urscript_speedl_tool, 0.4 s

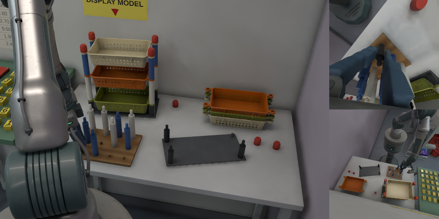R -279 790 907, 18 98 6, -31 0 95, 19. Base. Camera 849, 1 59 81, 100 -1 0

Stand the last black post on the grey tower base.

speedl(in_tool([-0.044, -0.001, -0.177, 0.02, 0.00, -0.01]), a=5)
rq_move(226)
set_base([0.000, 0.000, 0.000])
